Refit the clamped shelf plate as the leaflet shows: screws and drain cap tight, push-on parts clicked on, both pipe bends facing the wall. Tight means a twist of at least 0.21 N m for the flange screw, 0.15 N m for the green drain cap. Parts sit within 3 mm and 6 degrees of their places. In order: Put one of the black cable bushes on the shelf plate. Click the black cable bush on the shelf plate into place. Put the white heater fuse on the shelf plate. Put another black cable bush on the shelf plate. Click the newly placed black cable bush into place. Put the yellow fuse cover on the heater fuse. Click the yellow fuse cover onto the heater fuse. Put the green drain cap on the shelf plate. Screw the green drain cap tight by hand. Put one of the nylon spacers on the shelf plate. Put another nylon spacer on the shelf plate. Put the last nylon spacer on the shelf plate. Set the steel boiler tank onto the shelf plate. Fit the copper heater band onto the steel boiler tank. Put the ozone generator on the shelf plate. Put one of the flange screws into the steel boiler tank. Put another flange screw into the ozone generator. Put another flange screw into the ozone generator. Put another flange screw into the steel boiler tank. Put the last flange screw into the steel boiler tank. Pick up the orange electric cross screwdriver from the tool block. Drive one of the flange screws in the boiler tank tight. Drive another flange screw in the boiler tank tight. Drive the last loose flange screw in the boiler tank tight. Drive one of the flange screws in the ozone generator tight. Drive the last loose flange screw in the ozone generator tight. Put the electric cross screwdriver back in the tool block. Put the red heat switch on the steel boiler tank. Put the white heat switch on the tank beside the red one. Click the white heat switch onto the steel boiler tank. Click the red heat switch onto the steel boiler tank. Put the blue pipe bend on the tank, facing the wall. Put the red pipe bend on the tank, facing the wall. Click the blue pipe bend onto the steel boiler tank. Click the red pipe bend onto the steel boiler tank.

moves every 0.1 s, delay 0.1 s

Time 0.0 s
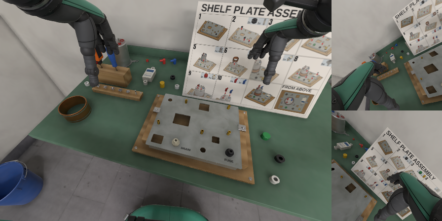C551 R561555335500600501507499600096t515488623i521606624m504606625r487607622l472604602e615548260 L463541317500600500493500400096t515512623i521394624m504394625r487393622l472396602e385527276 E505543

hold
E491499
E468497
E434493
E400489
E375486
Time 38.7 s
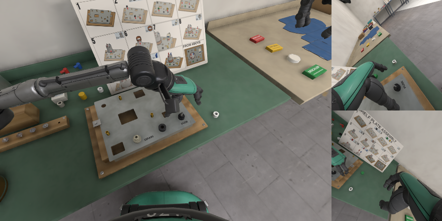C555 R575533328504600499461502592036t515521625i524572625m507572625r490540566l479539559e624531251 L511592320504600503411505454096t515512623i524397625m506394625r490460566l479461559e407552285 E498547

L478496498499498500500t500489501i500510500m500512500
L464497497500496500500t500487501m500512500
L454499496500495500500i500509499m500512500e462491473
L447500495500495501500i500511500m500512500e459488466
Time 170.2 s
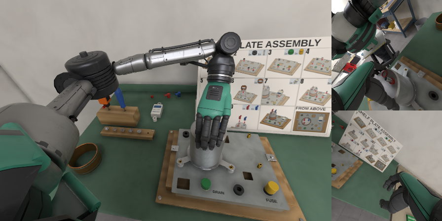C540 R618539258501600499523500597031t515524624i524570626m506570625r490540566l478539559e608531161 L520576320506600497542500591096t515512623i521395625m504396626r487399622l472402606e451534330 E534533

Lt500508495i500487492r500490496l501492495
Lt500503498i501490494l500491494
L499495499t502500500i500500499
L499485499l499497498
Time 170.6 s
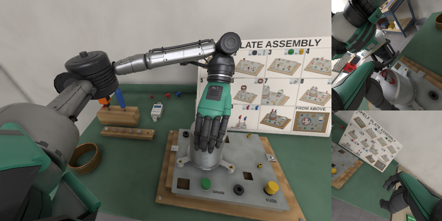C540 R618539258501600499523500597031t515524624i524570626m506570625r490540566l478539559e608531161 L520576320506600497542500591096t515520618i521384618m504387622r487387618l473392600e451534330 E534533

L498473500t500505497i500497497m500493495r500493495l499493494
L495464500500499500500t498507496i500495496
L491464500500496501500l500496496e493484499
L488477500501490503500
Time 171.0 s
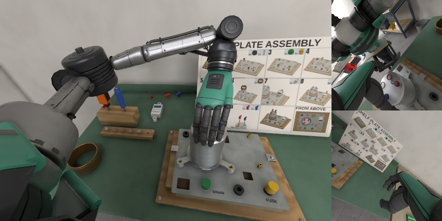C540 R618539258501600499523500597031t515524624i524570626m506570625r490540566l478539559e608531161 L519566320507600497542500591096t516523617i521382617m503382618r487381614l471384593e450531329 E534533

L486492501501484505500
L484501501501482506500
L481504501501482506500
L480505501500482506500
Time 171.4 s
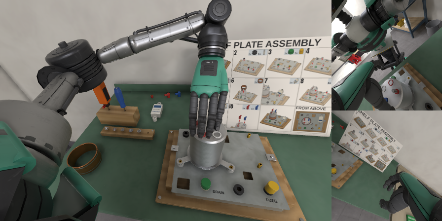C540 R618539258501600499523500597031t515524624i524570626m506570625r490540566l478539559e608531161 L513561320501600499523500597096t515526615i521381615m503380617r487379613l472386595e444528329 E534533

L480505501500483506500
L480505501500483506500
L480505502499482506500e473500493
L480506502499482505500
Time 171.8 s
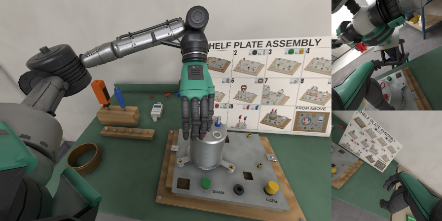C540 R618539258501600500523500597031t515524624i524570626m506570625r490540566l478539559e608531161 L504563320492600499498501600096t515526615i521381615m503380617r487379613l472386595e433529327 E534533

L480505502499483505500
L480506502498483506500
L480505502497482506500
L480505502497482505500
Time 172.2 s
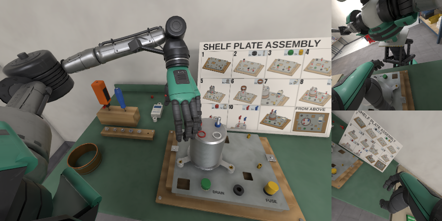C540 R618539258501600500523500597031t515524624i524570626m506570625r490540566l478539559e608531161 L495566321485599494472502596096t515526615i521381615m503380617r487379613l472386595e423531324 E534533

L479505502497482505500
L479505502497483505500
L479506502497483505500
L479505503497483504500
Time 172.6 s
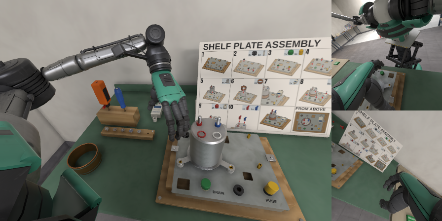C540 R618539258501600500523500597031t515524624i524570626m506570625r490540566l478539559e608531161 L487568321480597484447503585096t515526615i521381615m503380617r487379613l472386595e412532319 E534533

L479505503496482504500
L479505502496482504500
L479506502495483504500
L479505502495483503500
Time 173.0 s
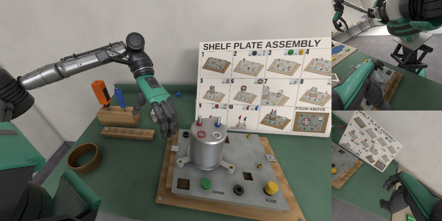C540 R618539258501600500523500597031t515524624i524570626m506570625r490540566l478539559e608531161 L478570322480594474427503568096t515526615i521381615m503380617r487379613l472386595e402534311 E534533

L479505503495482503500
L478506502495482503500
L478506502495483503500
L478505502495483502500
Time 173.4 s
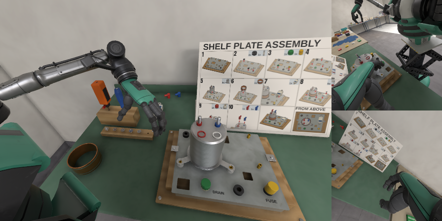C540 R618539258501600500523500597031t515524624i524570626m506570625r490540566l478539559e608531161 L469573322484591462412504547096t515526615i521381615m503380617r487379613l472386595e394535302 E534533

L478505503495482502500e483503476
L478506502494482501500e484505476
L478506502494483501500
L478505502495483501500
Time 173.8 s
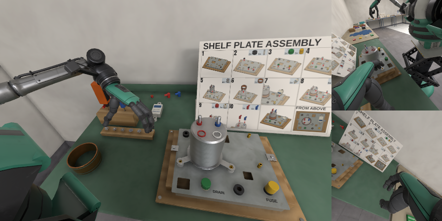C540 R618539258501600499523500597031t515524624i524570626m506570625r490540566l478539559e608531161 L460575323494587451403505522096t515526615i521381615m503380617r487379613l472386595e387536292 E534533

L477506501494483501500
L477506501494483500500
L478506502495482499500
L478506502495482499500
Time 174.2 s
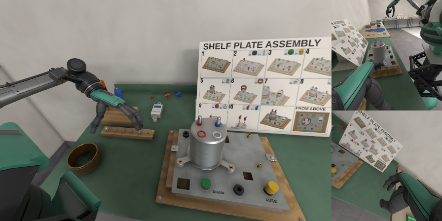C540 R618539258501600500523500597031t515524624i524570626m506570625r490540566l478539559e608531161 L451577323507583444400505496096t515526615i521381615m503380617r487379613l472386595e382536281 E534533

L478507501494483499500
L478507501494483498500
L478508501495482498500
L478508501495482498500e496503474
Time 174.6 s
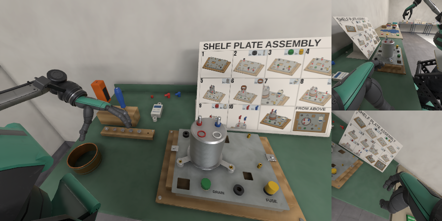C540 R618539258501600500523500597031t515524624i524570626m506570625r490540566l478539559e608531161 L442580323524577441405506470096t515526615i521381615m503380617r487379613l472386595e379536270 E534533

L478509500495483498500
L479509500495483497500
L479509500496483497500
L479511500496482496500
